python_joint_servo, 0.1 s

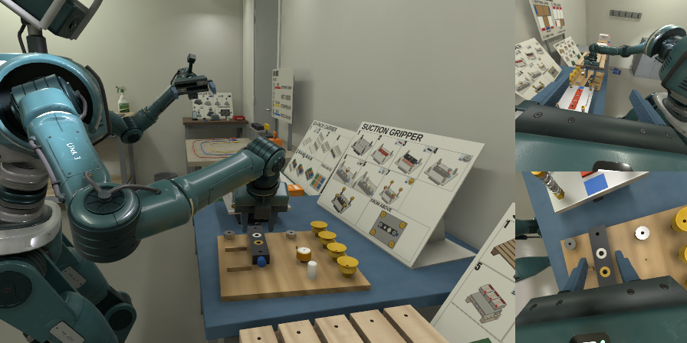R joints 19 62 -17 104 -94 82 -48, 435 -322 65, 15 44 -89, 93 -36 -2, 50. L joints 51 38 -19 98 -55 85 -53, 434 125 351, -15 -96 -22, -97 18 -14, 110. Torso joints 406. Base. Camera 106 -963 386, 44 86 -26, 89 -45 1
right.servo_j([0.339, 1.077, -0.295, 1.809, -1.639, 1.440, -0.836])
right.gripper.move(0.050)
left.servo_j([0.893, 0.666, -0.326, 1.712, -0.954, 1.491, -0.922])
left.gripper.move(0.110)
torso.move(0.406)
base.move(0.000, 0.000, 0.000)

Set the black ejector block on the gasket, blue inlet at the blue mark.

right.servo_j([0.321, 1.078, -0.293, 1.815, -1.652, 1.418, -0.833])
